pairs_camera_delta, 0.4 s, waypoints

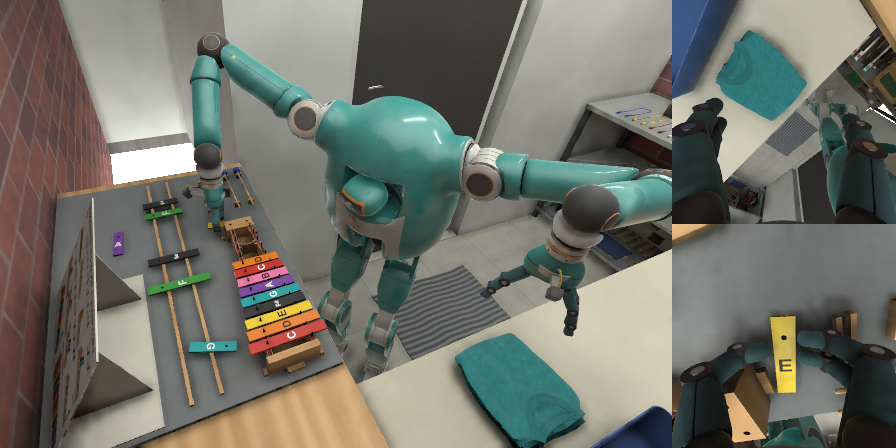R -359 -1 1201, -8 76 64, -21 -64 74, 26, tips 0 -22 130, 12 21 130, -12 21 131. L 356 155 733, -8 76 65, -89 -35 30, 126, tips 0 75 145, 12 -74 147, -12 -74 147. Base. Camera 1646, 8 -76 -65

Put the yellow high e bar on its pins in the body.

R: position x=+0 y=+5 z=+4 rotation rx=+0.0 ry=+0.0 rz=+0.0 grip=-1 thumb thumb_x=+0 thumb_y=+2 thumb_z=+0 index index_x=+0 index_y=-2 index_z=+0 middle middle_x=+0 middle_y=-2 middle_z=+0 | L: position x=+0 y=+0 z=+0 rotation rx=+0.1 ry=+0.0 rz=+0.0
